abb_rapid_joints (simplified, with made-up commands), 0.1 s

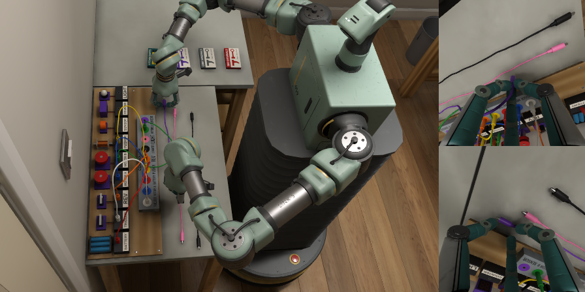R joints 76 42 -95 104 -134 97 125, 472 -220 38, 0 -4 -100, 2 100 -4, 30, tips 0 -37 146, 13 8 146, -15 7 147. L joints 77 36 -91 111 -135 103 136, 446 147 74, 0 0 -100, -5 100 0, 0, tips 0 12 147, 5 -5 146, -4 -3 145. Torso joints 387. Base. Camera 534 718 1297, -16 -51 -85, -99 10 12
T_ROB_R: MoveAbsJ [76.1,42.1,-95.3,104.0,-134.4,96.9,125.4], v10, fine, tool0;
T_ROB_R: g_MoveTo 30.0;
T_ROB_R: Set_thumb [0.0,-37.4,146.5];
T_ROB_R: Set_index [12.9,8.2,146.5];
T_ROB_R: Set_middle [-14.7,7.3,146.5];
T_ROB_L: MoveAbsJ [77.0,36.1,-91.2,111.1,-135.4,103.4,135.9], v10, fine, tool0;
T_ROB_L: g_MoveTo 0.4;
T_ROB_L: Set_thumb [0.0,11.8,146.8];
T_ROB_L: Set_index [5.4,-5.0,145.9];
T_ROB_L: Set_middle [-4.2,-3.4,145.1];
Set_torso [387.5];
Set_base [0.0,0.0,0.0];

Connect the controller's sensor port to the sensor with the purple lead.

T_ROB_R: MoveAbsJ [74.8,41.9,-95.4,103.6,-135.3,95.5,125.5], v60, fine, tool0;
T_ROB_R: Set_thumb [0.0,-37.7,147.1];
T_ROB_R: Set_index [12.7,8.0,146.9];
T_ROB_R: Set_middle [-14.5,7.2,146.4];
T_ROB_L: g_MoveTo 0.0;
T_ROB_L: Set_thumb [0.0,-2.6,139.2];
T_ROB_L: Set_index [-10.0,5.6,134.7];
T_ROB_L: Set_middle [9.2,5.5,135.4];
Set_base [0.1,0.1,0.0];
